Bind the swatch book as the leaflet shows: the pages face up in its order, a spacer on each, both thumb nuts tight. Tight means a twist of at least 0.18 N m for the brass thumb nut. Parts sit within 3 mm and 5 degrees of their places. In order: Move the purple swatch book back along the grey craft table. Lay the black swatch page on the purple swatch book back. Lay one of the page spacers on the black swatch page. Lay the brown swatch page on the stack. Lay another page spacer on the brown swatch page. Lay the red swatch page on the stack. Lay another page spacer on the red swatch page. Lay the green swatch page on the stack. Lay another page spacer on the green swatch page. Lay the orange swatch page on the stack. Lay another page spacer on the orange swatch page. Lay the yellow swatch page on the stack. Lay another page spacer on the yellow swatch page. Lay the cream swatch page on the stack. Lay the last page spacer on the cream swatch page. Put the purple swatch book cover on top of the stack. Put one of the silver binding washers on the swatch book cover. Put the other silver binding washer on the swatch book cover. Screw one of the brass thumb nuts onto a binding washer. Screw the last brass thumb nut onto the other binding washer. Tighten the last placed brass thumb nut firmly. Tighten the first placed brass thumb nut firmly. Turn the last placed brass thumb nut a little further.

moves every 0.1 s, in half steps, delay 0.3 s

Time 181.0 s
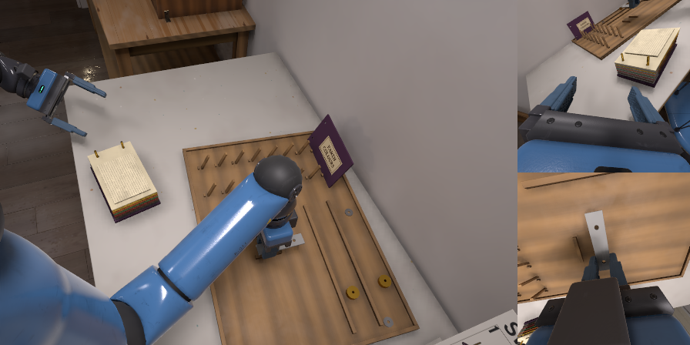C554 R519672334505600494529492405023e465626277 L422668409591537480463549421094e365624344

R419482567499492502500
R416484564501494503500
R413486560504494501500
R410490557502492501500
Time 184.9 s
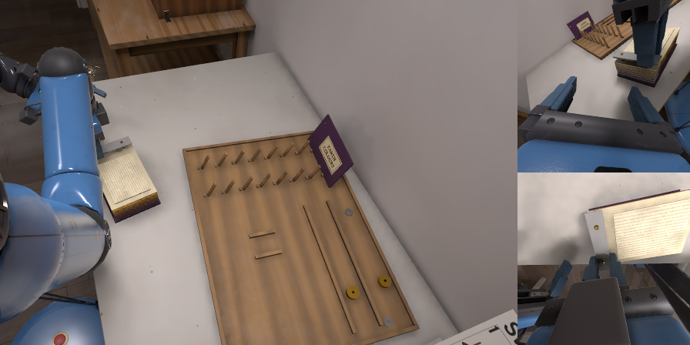C554 R427671383499600500552501414023e449619306 L422668409591537480463549421094e365624344

R501518498
hold
hold
R500500500
hold
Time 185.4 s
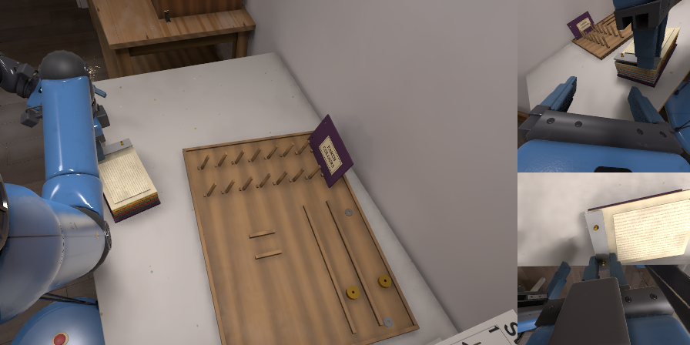C554 R427673382499600500552501415023e449619306 L422668409591537480463549421094e365624344

R500500500500500500514
R500500500500500500509
hold
R500498500
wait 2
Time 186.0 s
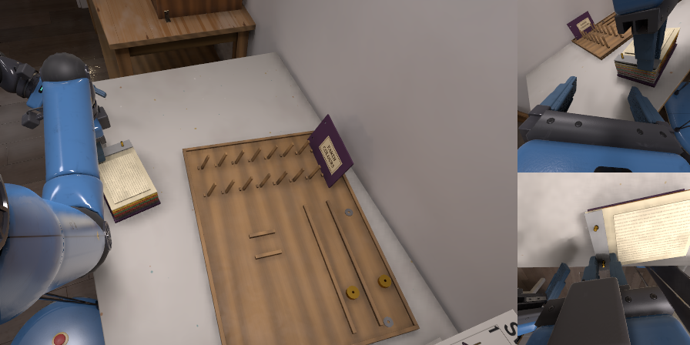C554 R427673383499600500552501414032e449619306 L422668409591537480463549421094e365624344

R500496500
R504474499502496501500 L497496497
R515452499506492502500 L493494495
R545452499511484504500 L489492494
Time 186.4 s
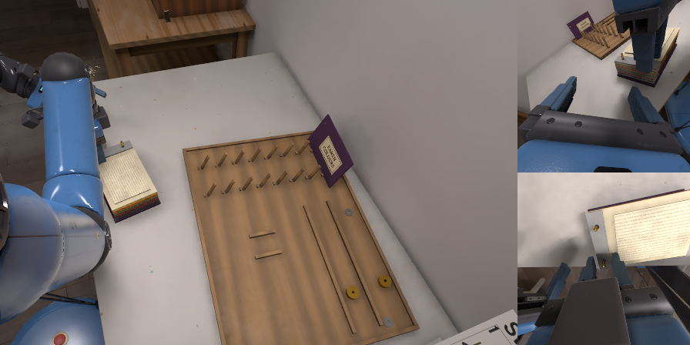C554 R427673383499600500552501414032e449619306 L422668409591537480463549421094e365624344

R575464499518476504500 L486492493
R595472495520476505500 L484490490499502502500
R602474494520478505500 L482488490
R604476494520478503500 L481486489
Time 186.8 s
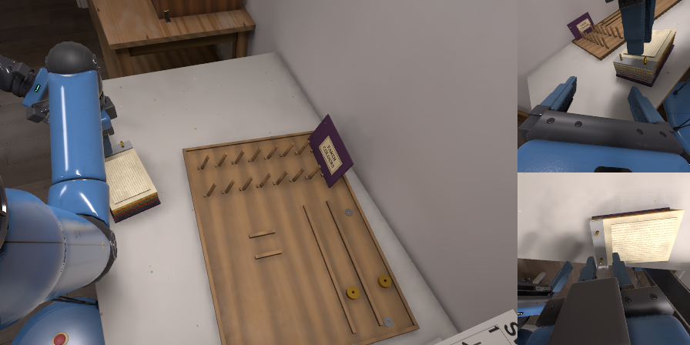C554 R436663383496600508562509422032e453621301 L419666408591537480463549421094e364624342

R602476494518478502500 L480486491
R601476491516480502500 L478486490
R603476490519482500500 L478488490499500502500
R603476490520482498500 L481486489
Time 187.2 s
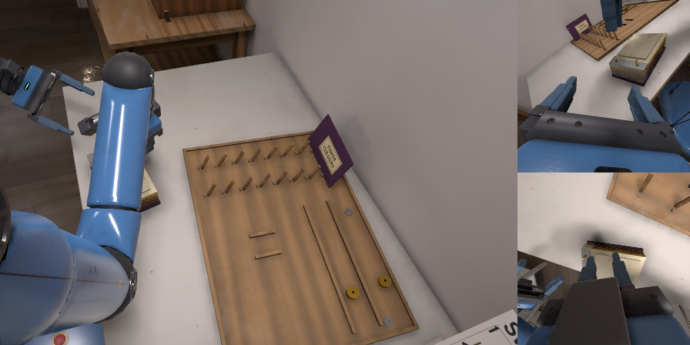C554 R459658381489597522573523436032e460624292 L415663406590537480462549421094e364625340

R601476489520482498500 L482486490
R604476488520482498500 L482488490498500499500
R604478488520482498500 L484490492
R602478487520482497500 L487490493
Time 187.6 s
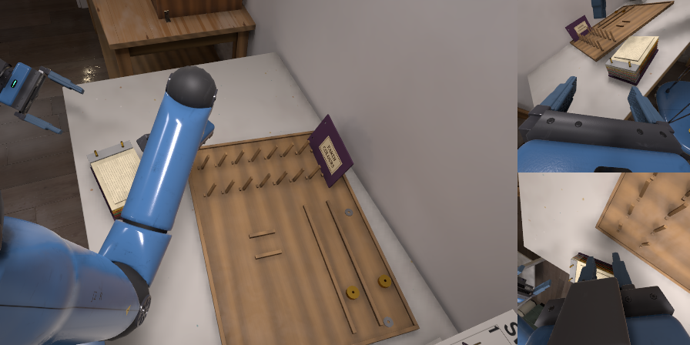C554 R482652379485593534581532451032e465625288 L410660404590538480462548421094e363626337

R602478487523482495500 L489492494499500502500
R604480488523482495500 L491494495
R605482486523484495500 L491494495
R605484486525484494500
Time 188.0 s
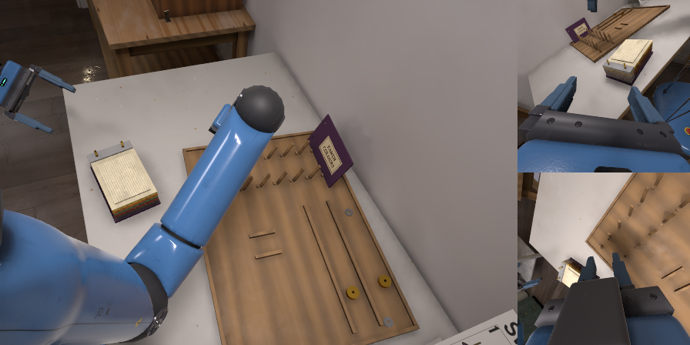C554 R503648376481587545587536467032e470624288 L408659402590538480462548421094e363626335

R600484487525484494500 L496496499
R580486490521488495500
R555492494515492495500
R529496497508496496500
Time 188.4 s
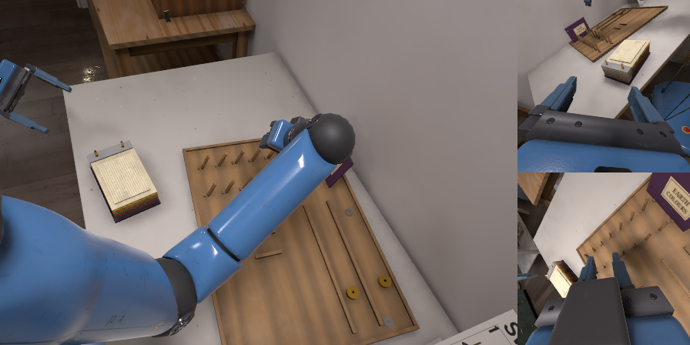C554 R529643373476576560592538489032e483621290 L406657401590539479462547421094e363626334

R507498498
hold
hold
hold
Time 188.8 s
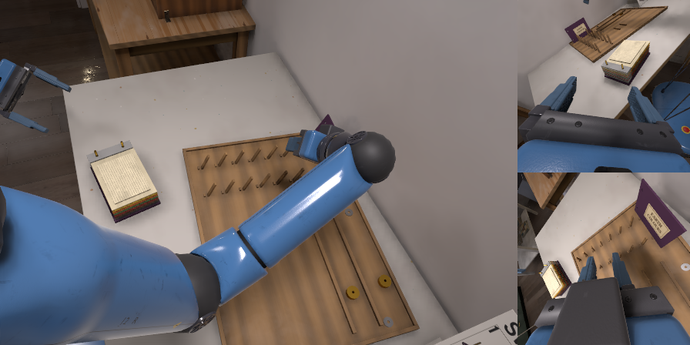C554 R536642372475572564593537495032e488620290 L406657401590539479462547421094e363626334

hold
L501500498
hold
hold
hold
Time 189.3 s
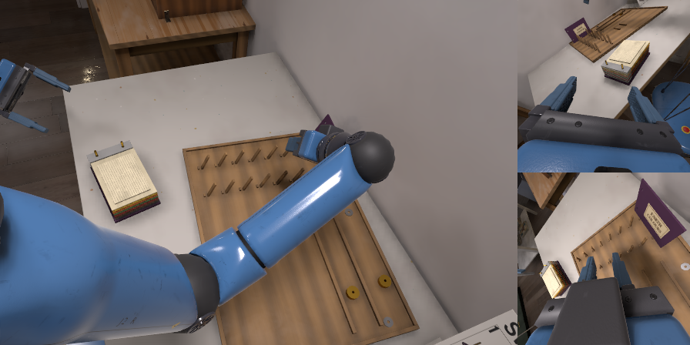C554 R536642372475573564593536495032e487620290 L406657401590538479462547421094e363626334

R500502500 L500502500
R500514500e498516499 L500514500e500514500
R500530500e498532499 L500528500e500532500
R500542500e498542499 L500540500e500542500
R502550501e498542499 L500550500e500542500
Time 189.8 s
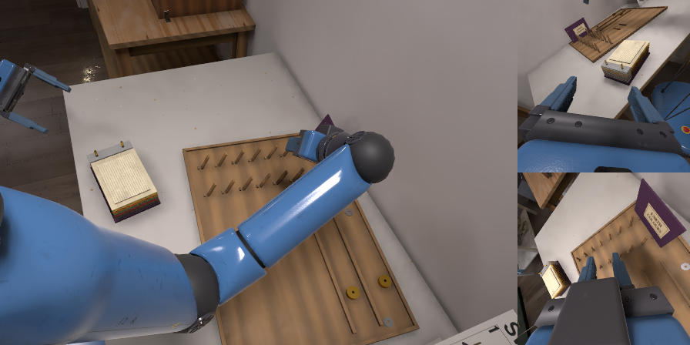C554 R536643372475573564593536495032e487621290 L406658401590538479462547421094e363627334

R500548500e498542499 L500550500e500540500
R500542500e498542499 L500544500e500540500
R500538500e498542499 L500538500e500540500
R501538498e498542499 L500538500e500540500
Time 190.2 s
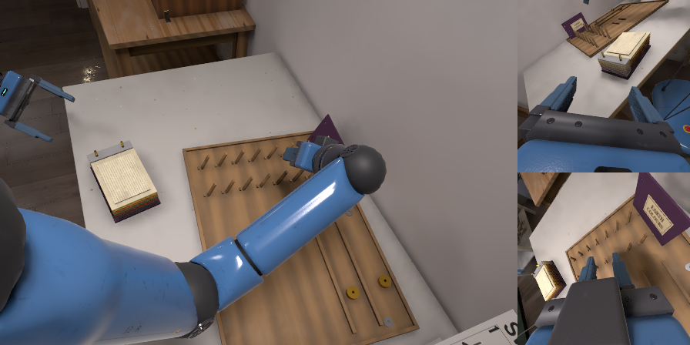C554 R536653372475573564593536495032e487630290 L406668401590538479462547421094e363636334

R500538500e498540499 L500540500e500540500
R500538500e498540499 L500540500e500540500
R500536500e500540500 L500534500e501540498
R500524500e502538501 L500524500e501538498
